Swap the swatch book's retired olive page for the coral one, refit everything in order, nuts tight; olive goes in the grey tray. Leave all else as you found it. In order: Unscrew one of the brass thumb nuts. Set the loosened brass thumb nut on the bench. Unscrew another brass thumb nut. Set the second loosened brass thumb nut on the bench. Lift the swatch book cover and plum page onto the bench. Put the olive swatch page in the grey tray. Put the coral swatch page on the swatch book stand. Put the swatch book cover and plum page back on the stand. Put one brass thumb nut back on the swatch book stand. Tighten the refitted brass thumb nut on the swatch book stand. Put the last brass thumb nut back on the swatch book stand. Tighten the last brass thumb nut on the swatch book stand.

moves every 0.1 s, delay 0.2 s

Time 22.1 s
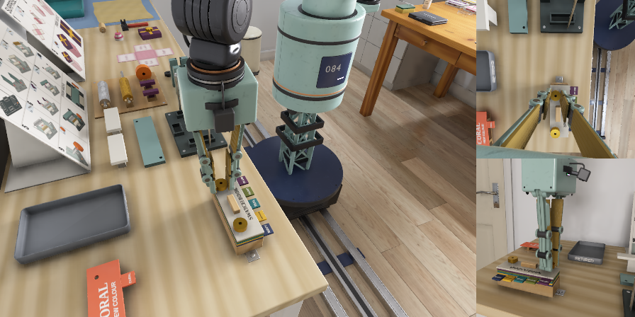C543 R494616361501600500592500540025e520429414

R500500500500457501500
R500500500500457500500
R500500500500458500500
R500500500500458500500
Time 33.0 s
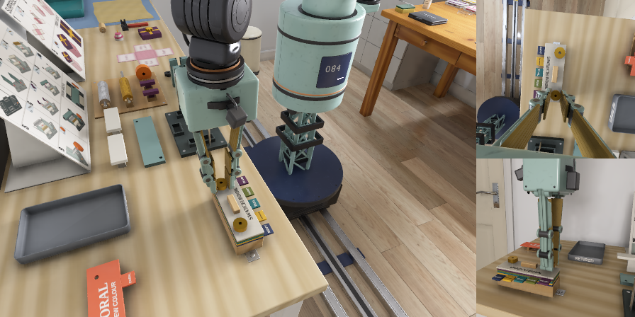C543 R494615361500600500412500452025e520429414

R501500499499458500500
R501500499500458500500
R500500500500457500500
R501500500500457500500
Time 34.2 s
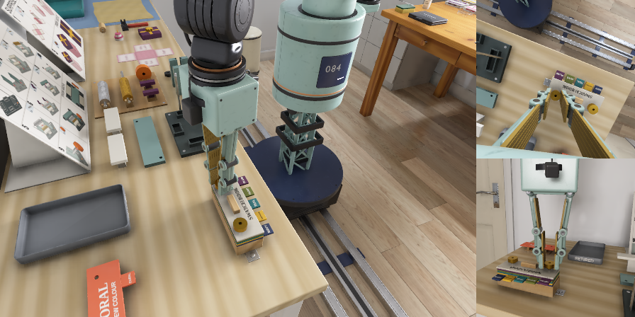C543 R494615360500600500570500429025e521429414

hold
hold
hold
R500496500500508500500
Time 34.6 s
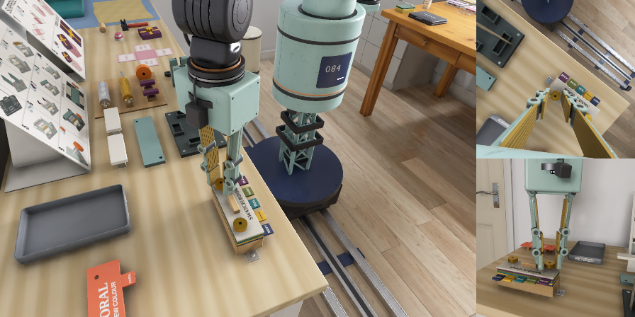C543 R494615361500600500578500438033e520429414

R500494500500518500500
R500494500500530500500
R499498500500538500500
R499500500500542500500
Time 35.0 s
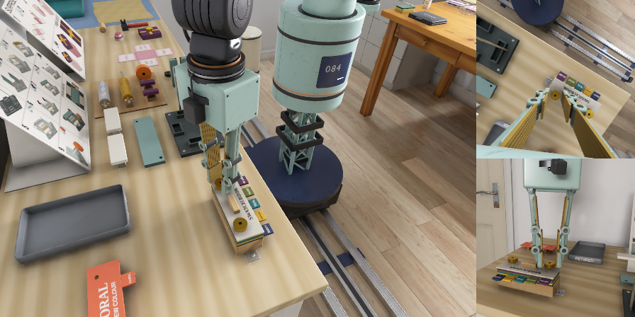C543 R494614361500600500562500421033e521428415

R500500500500543500500
R500500500500543500500
R500500500500543500500
R500500500500543500500
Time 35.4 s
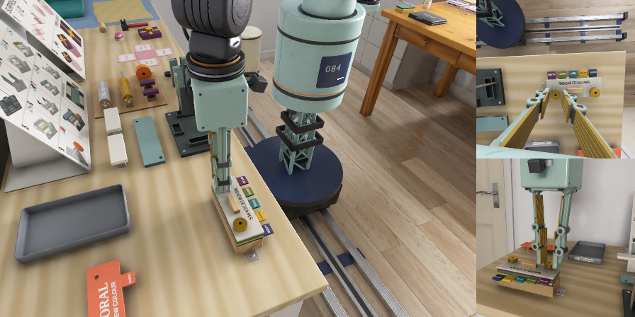C543 R494613361500600500505500400033e521428415

R500500500500542500500
R500500500500542500500
R500500500500543500500
R501500500500543500500
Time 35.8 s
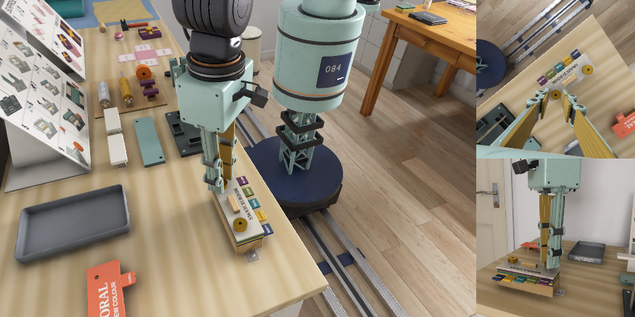C543 R494613361500600500446500416033e521428415

R501500500500543500500
R500500500500543500500
R500500500500543500500
R500500500500542500500
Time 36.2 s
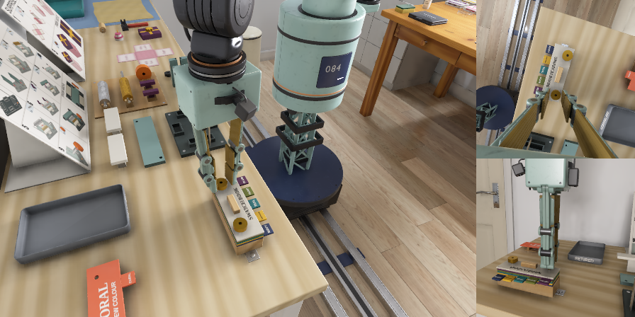C543 R494613361500600500407499463033e521428415

R500500500500542500500
R500500500500542499500
R500500500500543499500
R500500500500543500500
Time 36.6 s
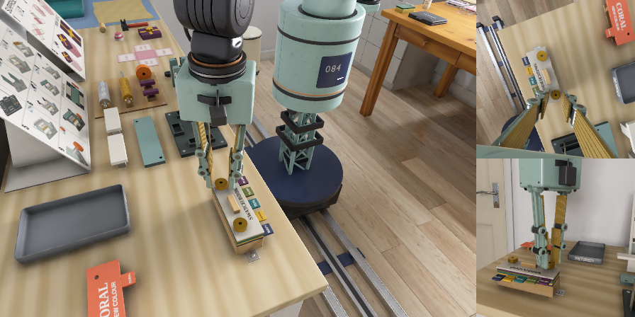C543 R494613361500600500403500523033e521428415

R500500500500543500500
R500500500500543500500
R499500500500543500500
R500500499500542500500
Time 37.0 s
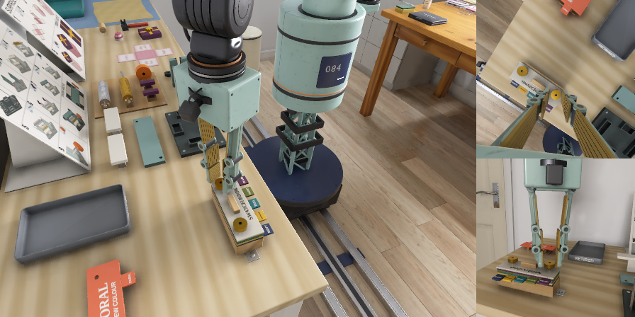C543 R494613361500600500435500576033e521428415

R500500500500542500500
R500500500500543500500
R500500500500543500500
R500500500500543500500
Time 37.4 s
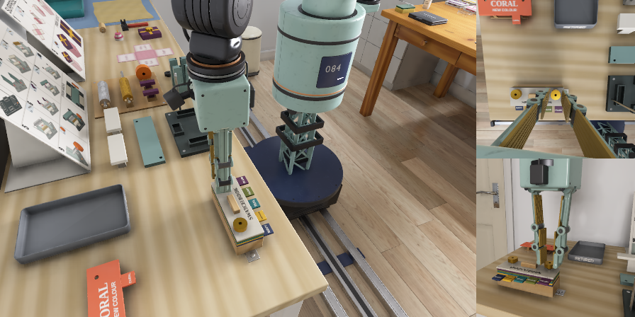C543 R494614361500600500490500600033e521428415

R500500500500542500500
R500500500500543500500
R500500500500543500500
R500500500500543500500
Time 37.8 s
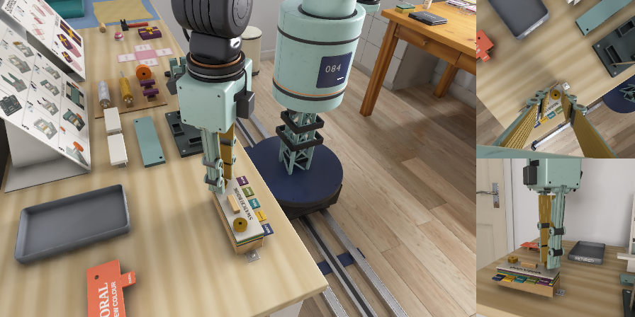C543 R494614361500600500550500587033e521428415

R500500500500542500500
R500500500500542500500
R500502500500539500500
R500505500500530500500
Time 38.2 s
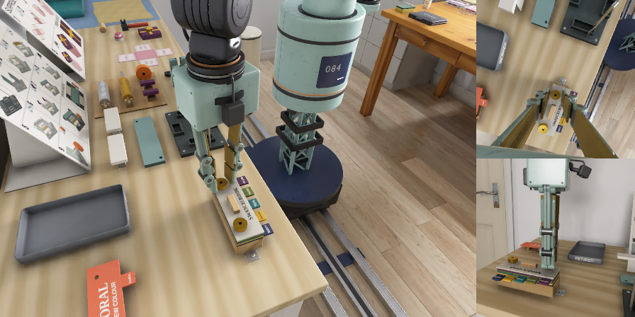C543 R494614361500600500591500542033e521428415

R500506500500519500500
R500503500500509500500
hold
R500500500
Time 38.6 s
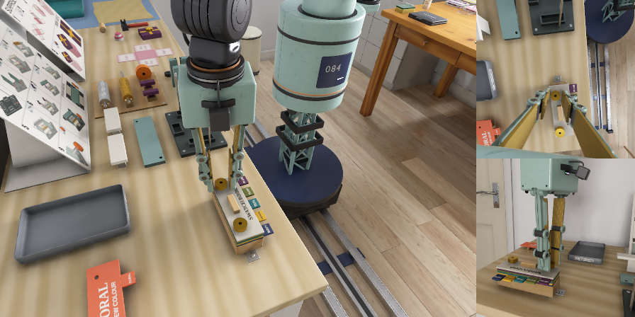C543 R494615361501600500599499511033e520429414

R500501500500499500483
hold
hold
hold
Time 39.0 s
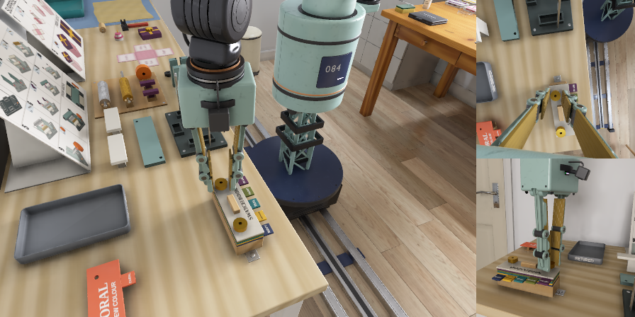C543 R494615361500600500599499511031e520429414

hold
hold
R500499500500493500500
R500499500500477500500
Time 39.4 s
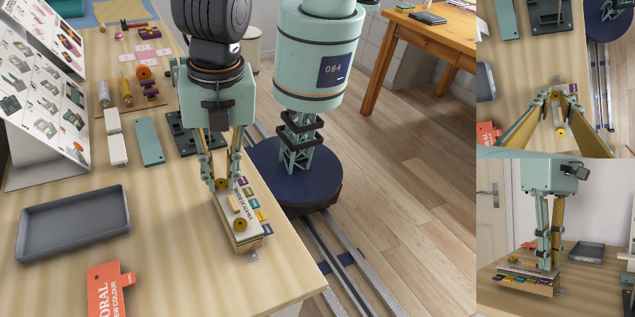C543 R494615361500600500599500512025e520429414

R500499500500464500500
R500499500500459500500
R500499500500458500500
R500499500500458500500
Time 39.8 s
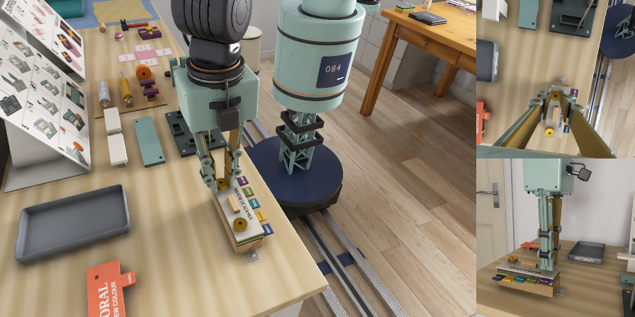C543 R494615361500600500585500553025e520429414

R500499500500458500500
R500499500500459500500
R500499500500459500500
R500499500500458500500
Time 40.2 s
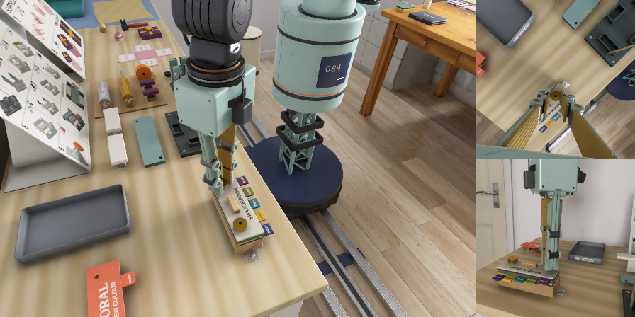C543 R494615361500600500540500592025e520429414

R500499500500458500500
R500499500500459500500
R500499500500459500500
R500499500500458500500
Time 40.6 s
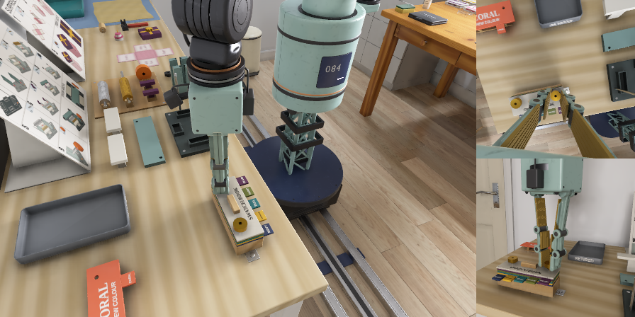C543 R494615361500600500481500598025e521429414

R500499500500458500500
R500499500500459500500
R500499500500459500500
R500499500500458500500
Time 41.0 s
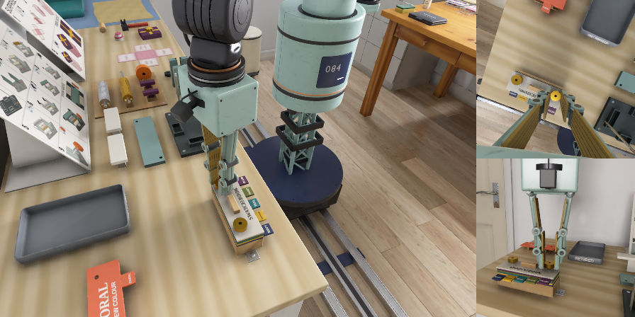C543 R494615360500600500429500570025e521429414

R500499500500458500500
R500499500500458500500
R500499500500459500500
R500499500500459500500
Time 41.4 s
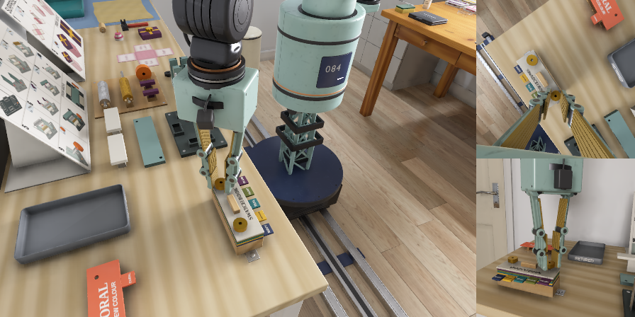C543 R494615361500600500401500517025e521429414

R500499500500459500500
R500499500500458500500
R500499500500458500500
R500499500500458500500
